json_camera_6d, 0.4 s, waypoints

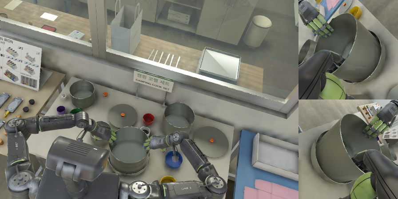R 32 280 1438, -9 47 88, -99 -12 -4, 79, tips 15 -1 124, 21 90 126, 4 96 125, -12 95 122, -26 89 108. L -248 230 1441, -8 48 87, -97 -23 4, 79, tips 15 1 125, 20 -89 127, 5 -97 125, -13 -94 122, -25 -90 108. Base. Camera 1441, 9 -61 -78
{"right": {"position": [0.032, 0.280, 1.438], "rotation": [-0.083, 0.875, -0.476, -0.993, -0.115, -0.039], "gripper": 0.079, "thumb": [0.015, -0.001, 0.124], "index": [0.021, 0.090, 0.126], "middle": [0.004, 0.096, 0.125], "ring": [-0.012, 0.095, 0.122], "little": [-0.026, 0.089, 0.108]}, "left": {"position": [-0.248, 0.230, 1.441], "rotation": [-0.219, 0.848, -0.483, -0.972, -0.231, 0.036], "gripper": 0.079, "thumb": [0.015, 0.001, 0.125], "index": [0.020, -0.089, 0.127], "middle": [0.005, -0.097, 0.125], "ring": [-0.013, -0.094, 0.122], "little": [-0.025, -0.090, 0.108]}, "base": [0.000, 0.000, 0.000]}

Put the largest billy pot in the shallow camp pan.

{"right": {"position": [0.030, 0.265, 1.420], "rotation": [-0.107, 0.873, -0.476, -0.991, -0.134, -0.023], "gripper": 0.084, "thumb": [0.015, -0.003, 0.124], "index": [0.021, 0.095, 0.126], "middle": [0.004, 0.097, 0.125], "ring": [-0.012, 0.097, 0.122], "little": [-0.025, 0.090, 0.108]}, "left": {"position": [-0.240, 0.217, 1.424], "rotation": [-0.195, 0.859, -0.474, -0.978, -0.209, 0.024], "gripper": 0.084, "thumb": [0.015, 0.003, 0.124], "index": [0.021, -0.096, 0.126], "middle": [0.004, -0.097, 0.126], "ring": [-0.013, -0.096, 0.122], "little": [-0.026, -0.094, 0.107]}, "base": [0.000, 0.000, 0.000]}
